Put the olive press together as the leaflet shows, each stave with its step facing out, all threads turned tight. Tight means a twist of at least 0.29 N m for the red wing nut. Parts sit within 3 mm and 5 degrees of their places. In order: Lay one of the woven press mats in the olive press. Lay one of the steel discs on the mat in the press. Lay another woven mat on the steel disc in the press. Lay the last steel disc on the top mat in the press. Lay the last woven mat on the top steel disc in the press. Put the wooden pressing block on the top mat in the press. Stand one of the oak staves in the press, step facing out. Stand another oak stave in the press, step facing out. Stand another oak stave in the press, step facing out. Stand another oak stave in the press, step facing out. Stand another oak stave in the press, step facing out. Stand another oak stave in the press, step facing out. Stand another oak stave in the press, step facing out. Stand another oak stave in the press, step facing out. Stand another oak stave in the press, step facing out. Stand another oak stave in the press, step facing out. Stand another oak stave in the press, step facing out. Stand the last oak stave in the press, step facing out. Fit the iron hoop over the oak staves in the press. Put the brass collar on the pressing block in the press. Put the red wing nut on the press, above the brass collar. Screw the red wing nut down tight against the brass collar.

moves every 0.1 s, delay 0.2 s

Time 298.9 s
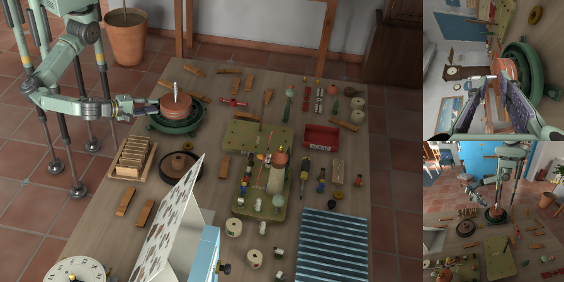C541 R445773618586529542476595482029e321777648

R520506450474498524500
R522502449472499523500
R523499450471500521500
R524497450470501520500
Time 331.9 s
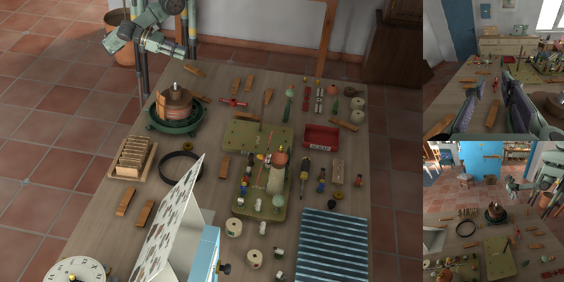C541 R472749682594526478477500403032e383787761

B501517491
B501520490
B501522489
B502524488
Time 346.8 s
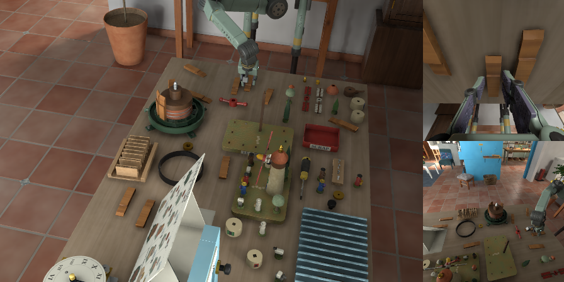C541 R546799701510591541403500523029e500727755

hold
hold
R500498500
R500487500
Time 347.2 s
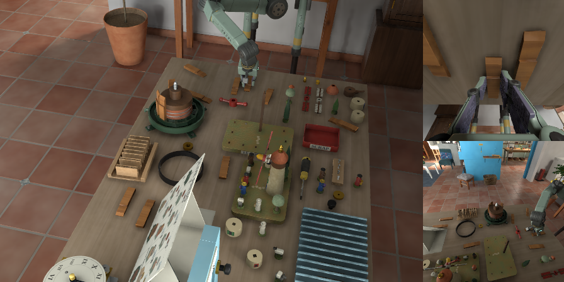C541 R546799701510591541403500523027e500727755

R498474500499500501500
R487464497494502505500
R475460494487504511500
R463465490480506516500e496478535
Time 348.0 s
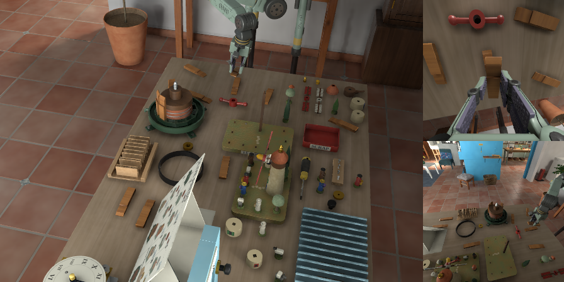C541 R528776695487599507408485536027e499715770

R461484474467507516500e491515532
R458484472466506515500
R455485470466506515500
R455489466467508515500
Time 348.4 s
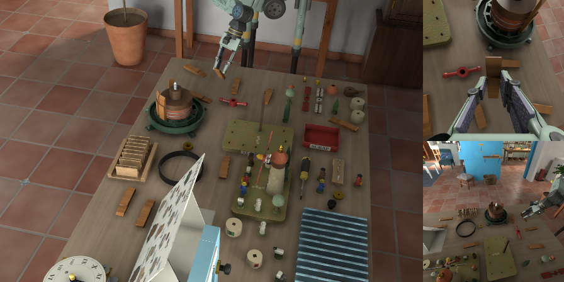C541 R511769683463586464416485553027e494720785

R458496463469509514500e495522497
R465504465476507512500e495523489
R475510471485505509500e496523483
R481514478492503505500e497520485
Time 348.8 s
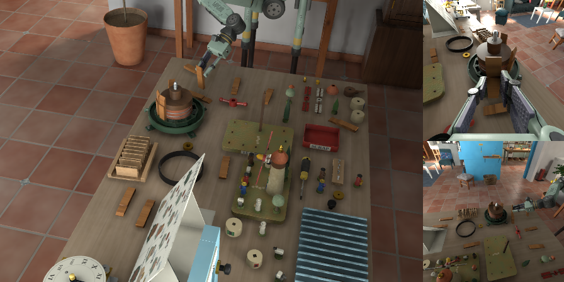C541 R492765668442552437425497567027e491728790

R487515484e498514490
R493510492e499508495
R498505497e500503497
Re500500500
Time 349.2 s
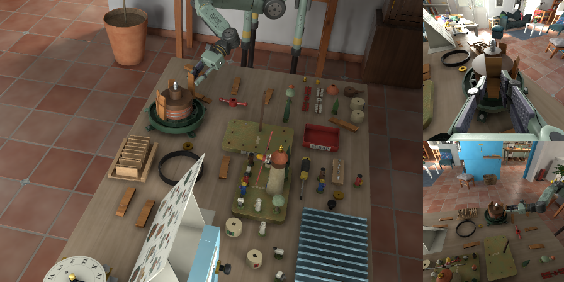C541 R485769660437542434428500569027e490736784

hold
R499501499
R496501495
R493502492
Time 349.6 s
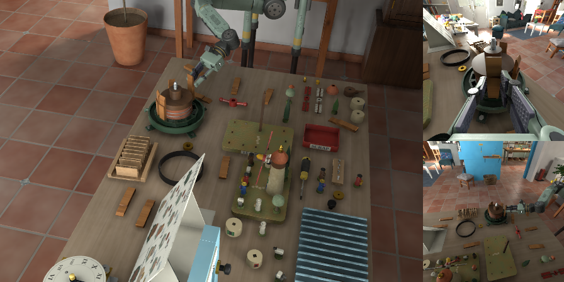C541 R485770660437542434428500569027e490737784

R495505494
R499507498
R500508500
R500509500
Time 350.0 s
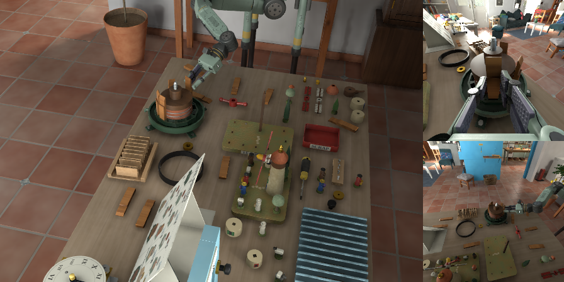C541 R482772657437542434428500569027e490738782

R500511500
R500513499
R500508500
hold
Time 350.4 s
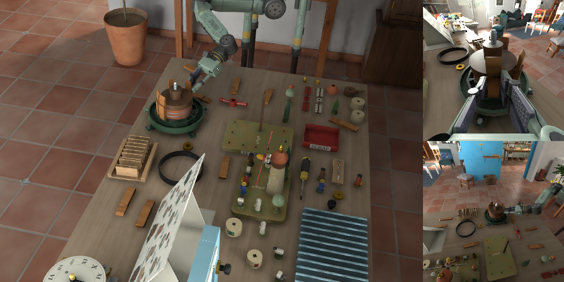C541 R482776657437542434428500569027e490740782

R500501500
hold
R500501500500500500510
R500501500500500499505
hold
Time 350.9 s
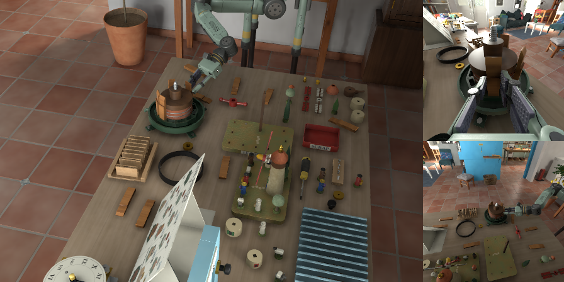C541 R482777657437542434428500569027e490742782

R500499500500500500500
hold
R504496504e500494503
R509492508e500490506
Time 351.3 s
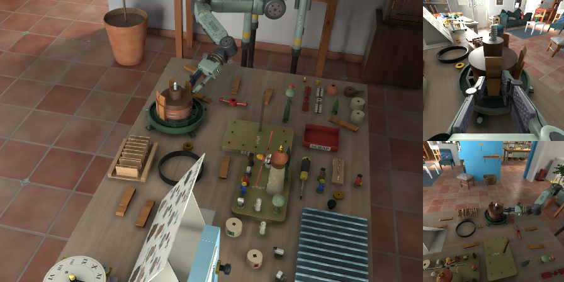C541 R483777657437542434428500569032e490742782

R515485511501500500500
R523479510502499500504
R532475496506497501500
R541474481510495501500
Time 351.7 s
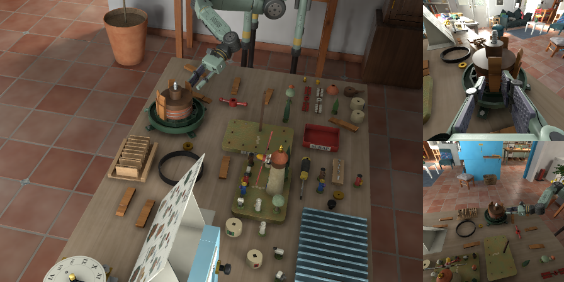C541 R489771661438543434427499568033e490736784

R549476471514492501500e515467456
R552481470515490501500e518470456
R555485470516487501500e520477456
R556492472516485500500e521483459
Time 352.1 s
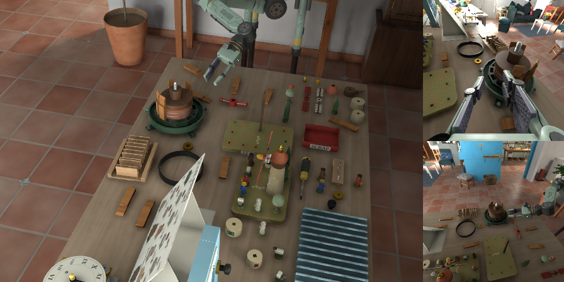C541 R506762653443552436421488560036e494727772

R557496473516483500500
R560499475516481500500
R559501479515481499500
R561501482514480499500
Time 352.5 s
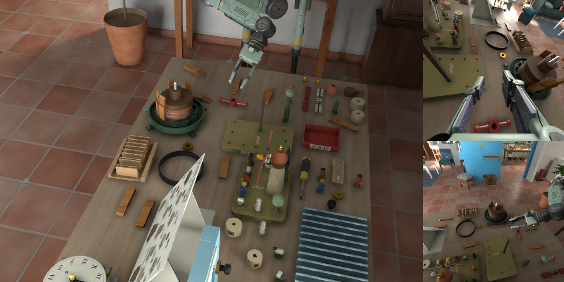C541 R531759641457567439410474536036e504719754

R562501485513480498500
R561502487512481498500
R563504490511481497500
R564505492509481497500
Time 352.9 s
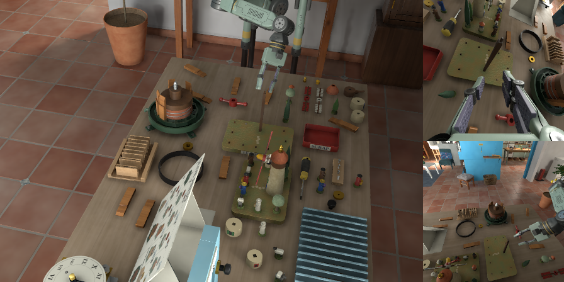C541 R558759634475580445404471503036e515717739

R564508495508481497500
R563511497508481497500
R562516498508481496500
R561521499508481496500
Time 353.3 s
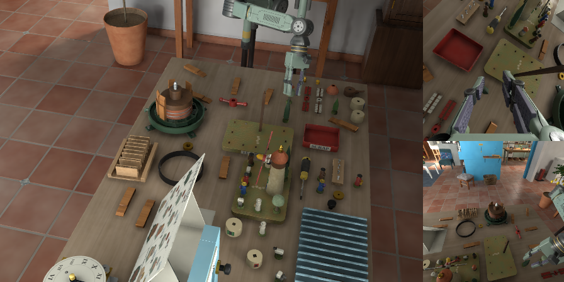C541 R586762632492588453407477472036e526719726

R559526500509481497500
R557529501509482497500
R556532501509482496500
R552533502508483496500
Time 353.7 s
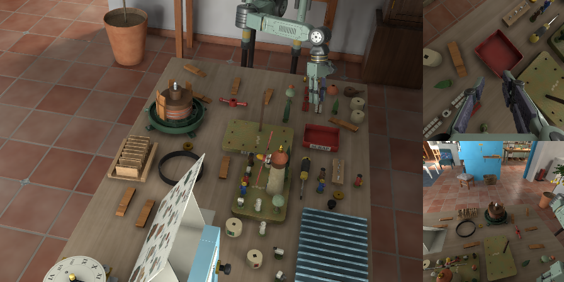C541 R613772632508593465418486444036e540726716

R543532502507485497500
R534530501506488498500
R520526500503493499500
R510523501501497499500
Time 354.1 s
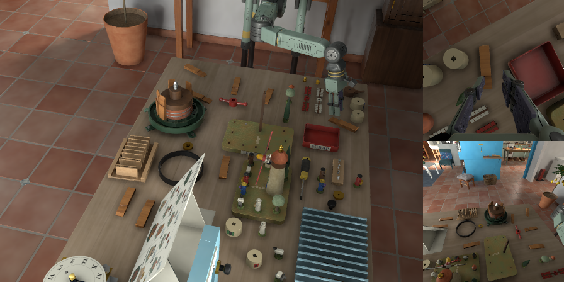C541 R633786633519596481434498425036e555736707

R502513500
R500504500
hold
hold
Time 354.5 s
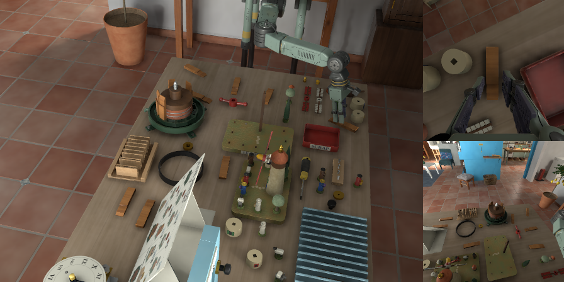C541 R637794633520597484437500422036e560741706

R500500500
R500501500
R501509501
R501515502500499500481
R501512502
R500504501
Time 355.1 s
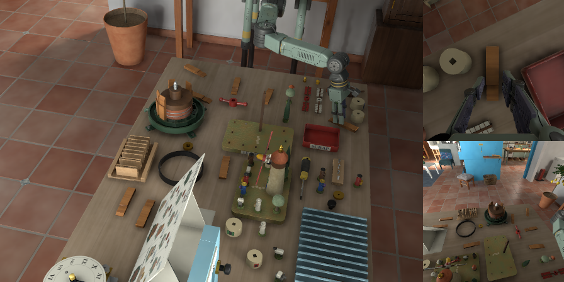C541 R638796634521596484437500422036e560742706

hold
hold
hold
R500498500
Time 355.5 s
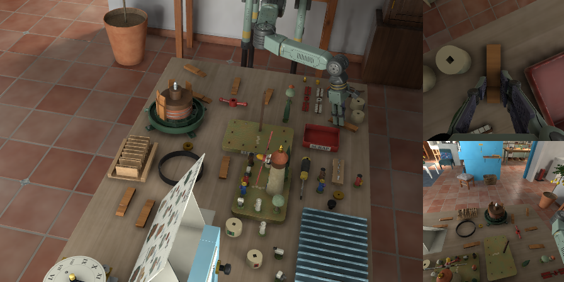C541 R638798634521596484438500422027e559743706

R499487500
R496474500500500501500
R487461502498498505500
R476454503497496508500
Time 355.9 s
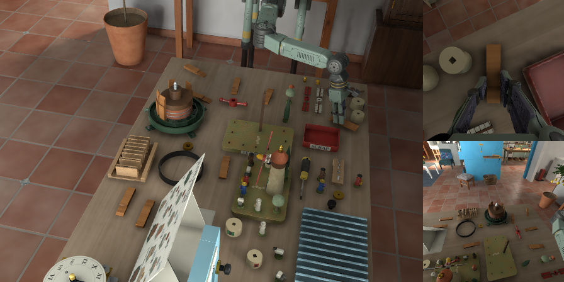C541 R637795634520597484438500422027e559742706

R462456504495494512500
R452460504494493516500
R448466503495493518500
R445468502495493519500
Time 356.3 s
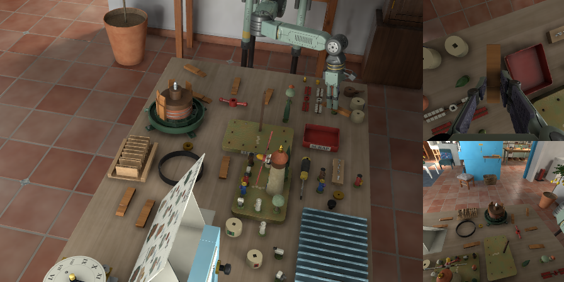C541 R625776635508597478444486418027e555730709

R443472500496492520500
R441475497497492521500e487480513
R439479495499493523500
R438483495500493523500
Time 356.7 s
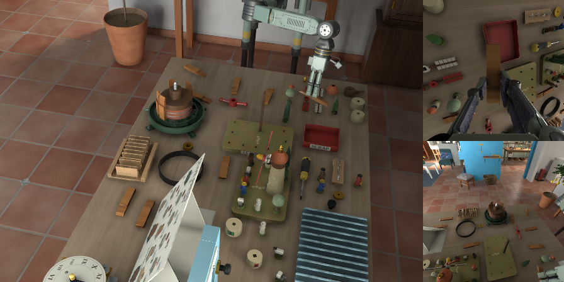C541 R601763635484594470461466414027e547718715

R438486496501492523500e488489512
R437488499502492524500e484497510
R439489504503493524500e483495512
R438490509505494525500e482491516
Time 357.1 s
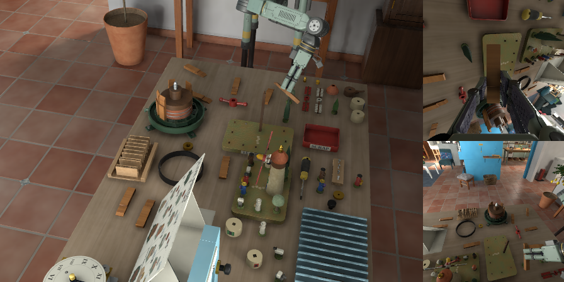C541 R574755633456583466485456411027e541711721

R439492514506494524500e478497517
R439495518508494524500e476498520
R441501519509495523500e477499520
R440506520509497522500e475505518
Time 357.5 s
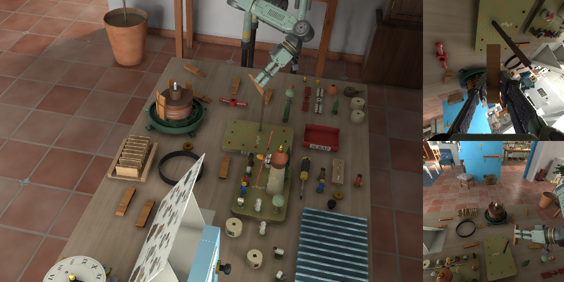C541 R547751637433565466509461408027e532709727

R443513518509498520500e478506516
R443519516510498520500e483503515
R446523514510499518500e488504511
R449525512510499516500e490507507
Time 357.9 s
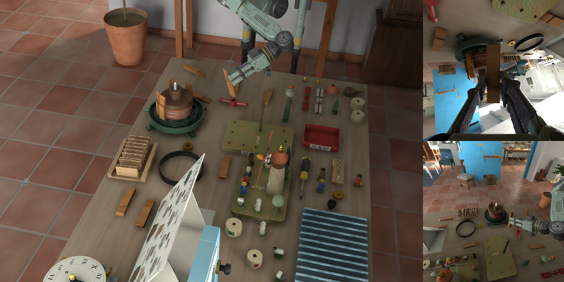C541 R520755645416544469524480405027e522710735

R457524507508499512500
R467521502504500508500
R476518499502500504500
R481515497
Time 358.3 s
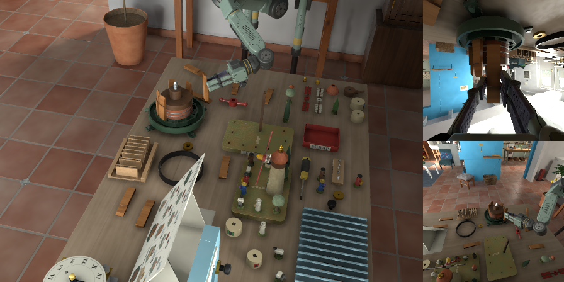C541 R499765648408528473528498404027e517713739

R489509498
R497503500500500500500
hold
hold
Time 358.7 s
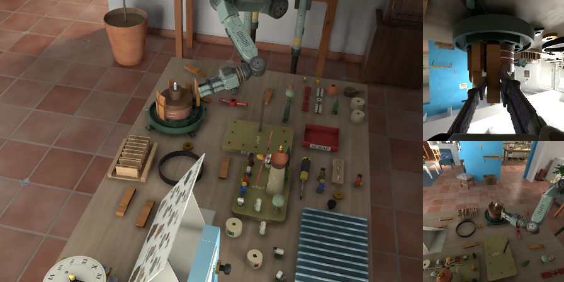C541 R493771647407526473528500404027e515717738

hold
hold
R500499500
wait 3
R494501498
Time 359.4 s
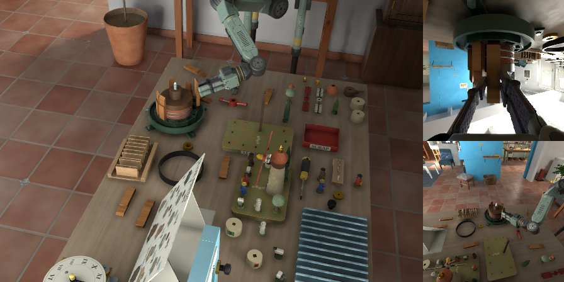C541 R493771648407526473528500404027e515717738

R488503496
R490505497
R496507499
R500508500
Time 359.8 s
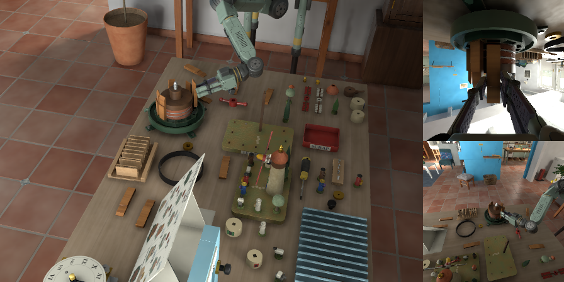C541 R489772646407526473528500404027e515718738

R501510500
R500512500
R500513500
R500507500
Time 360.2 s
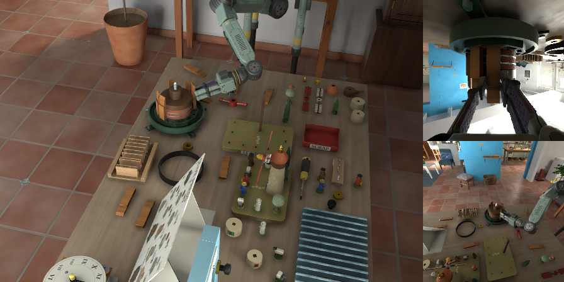C541 R489775646407526473528500404027e514720738

hold
hold
R500500500500500500510
R500500500500500500505
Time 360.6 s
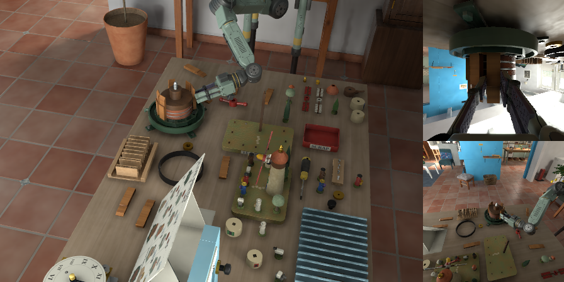C541 R489778646407526473528500404027e514721737

hold
hold
R501500500
R506498502
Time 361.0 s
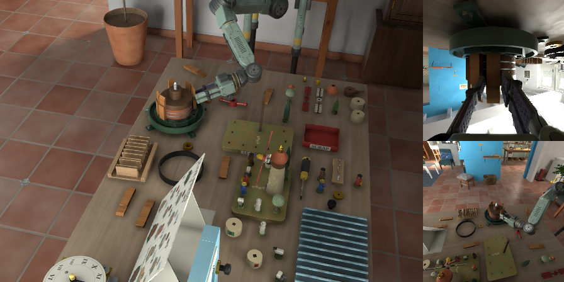C541 R489778646407526473528500404032e514721737

R513495504
R521489506498502498500
R526486509496506495504
R523489512491513490500
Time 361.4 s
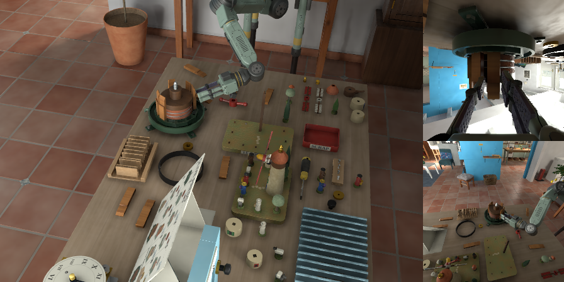C541 R493776648407526473528499404032e515720737

R517494515486521484500e500510495
R515497518484527481500e498515495
R515499521485529482500e502506495
R517500524486530483500e508489496
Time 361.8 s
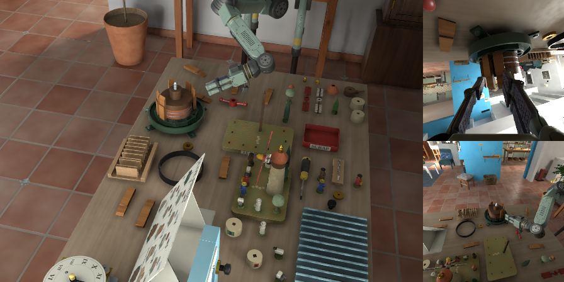C541 R502772654409541489503481402036e516720736

R517500526487531484500e507486499
R518501527487532485500e503488503
R519503527487533485500e500488507
R520504527487533485500e495491511
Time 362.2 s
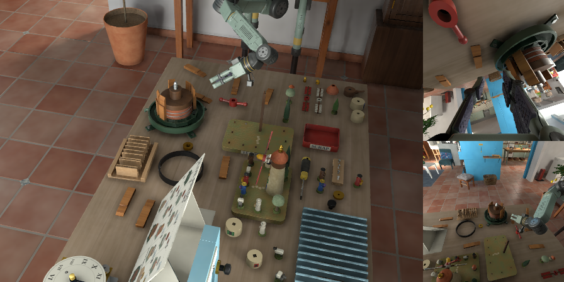C541 R510772664424563517454467417036e518718735

R520506526487532485500e488498516
R521510526487533485500
R522514526487533485500
R522519529487532484500
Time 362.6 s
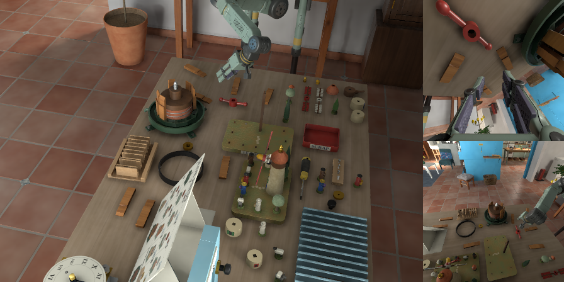C541 R519775678457584532412470462036e513716742

R522523531488531483500
R519526531491527483500
R515527525494521486500
R510527516496514490500
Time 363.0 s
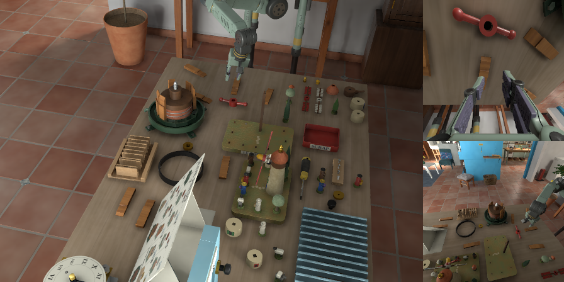C541 R528783689489595529401487503036e504720753

R505523507498506495500
R502514503
R500505501
hold
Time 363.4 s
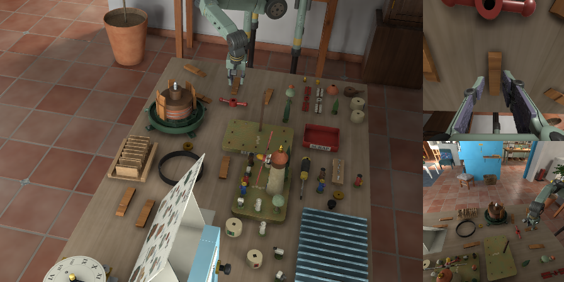C541 R531793695505597525402500520036e496728764

hold
R499510500
R498517500500500500481
R498513500
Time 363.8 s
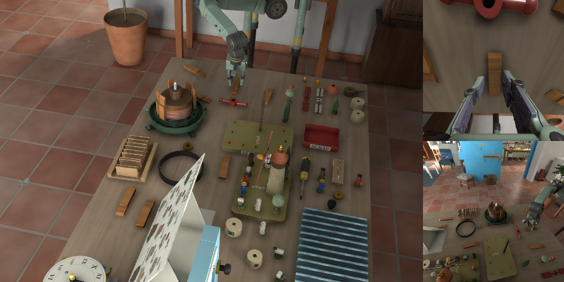C541 R531794695505597525402500520036e496728764

R499504500
hold
hold
hold
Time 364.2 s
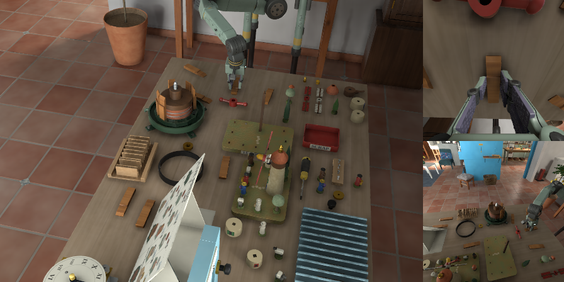C541 R530798695505597525402500520028e496731764

hold
hold
R500498500
R500488500
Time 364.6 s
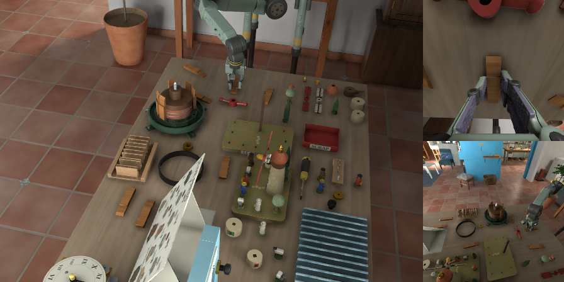C541 R530798695505597525402500520027e496731764

R499476499499500500500
R492466494493501500500
R484462488485502500500
R474468481476502501500
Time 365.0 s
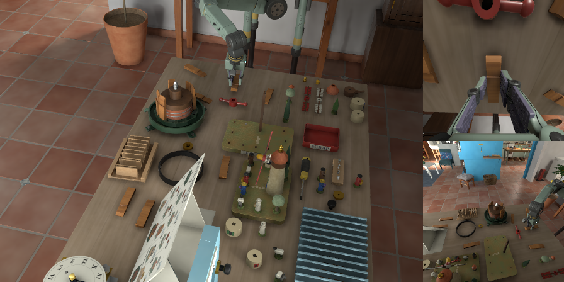C541 R530791694505597523402500520027e496728765

R464475475468502502500
R458479472465501504500
R458481473465501506500
R457482476465500507500e493532546
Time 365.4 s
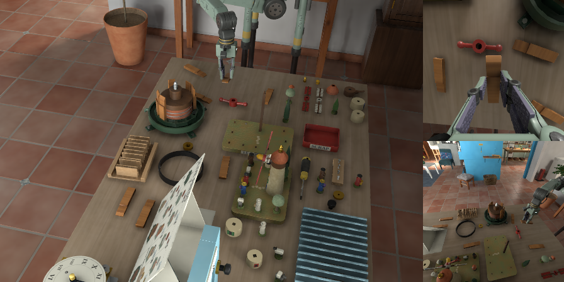C541 R515777684503598478403508521027e492727785

R456482479464500507500
R456484484465502508500
R455487489465503510500
R453490492466504511500
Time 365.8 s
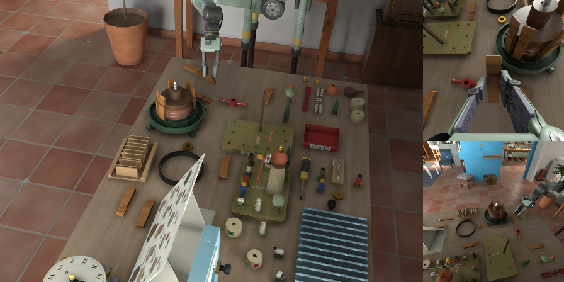C541 R499770675496578438402509518027e490738799

R455494495468505511500
R463500493475504510500
R471506490482504508500
R482512486490503505500
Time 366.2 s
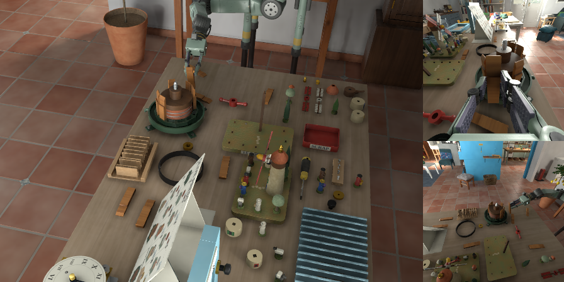C541 R479766672482539410402503520027e492760814

R492515485496501502500
R497510490
hold
hold
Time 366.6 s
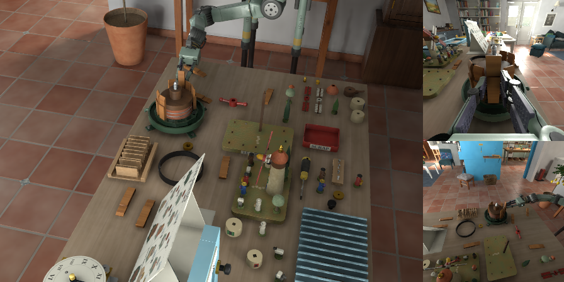C541 R472770666478526406403500523027e495775812

hold
R498502495
R496504491
R497506493500501500500
R499507497
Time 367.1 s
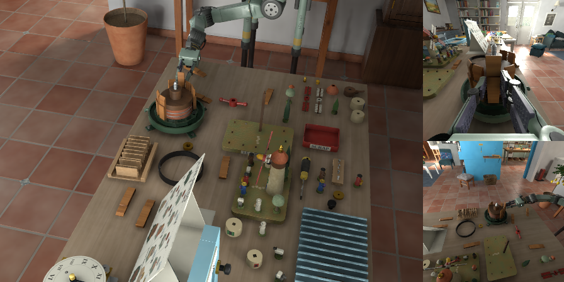C541 R472771665478526406403500523027e494775810

R500508500
R500510500
R500512500
R500515499
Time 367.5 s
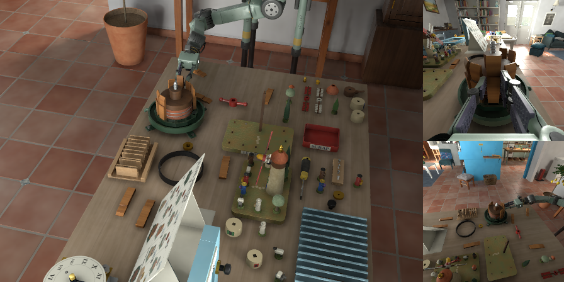C541 R471774663477526406403500524027e495778808

R500509499
hold
hold
hold
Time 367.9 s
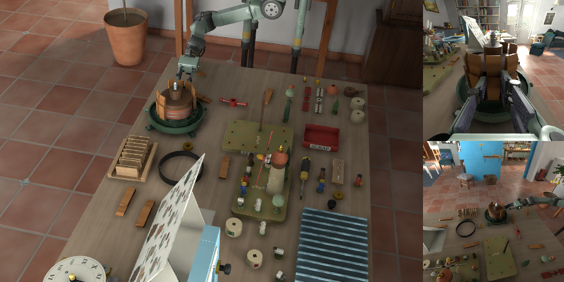C541 R471778663477526406403500524027e496781809

R500500500500500500510
R500500500500500500505
hold
R500500500
hold
